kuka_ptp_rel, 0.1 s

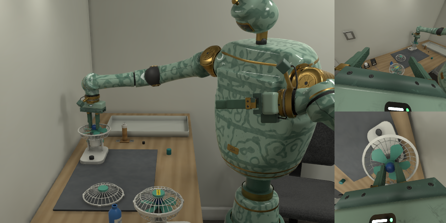R joints 47 62 -32 48 99 -105 147, 423 -651 953, 0 0 -100, 68 -74 0, 24. L joints 22 64 13 114 -76 73 -70, 434 287 1306, 46 -87 -17, -88 -41 -24, 110. Torso joints 407. Camera 1042 944 1579, -51 -80 -31, -84 54 0

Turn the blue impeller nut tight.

R: PTP_REL {A1 0.01, A2 -0.02, A3 -0.02, A4 -0.03, A5 -0.03, A6 0.03, A7 1.14}
R: GRIP(18.5)
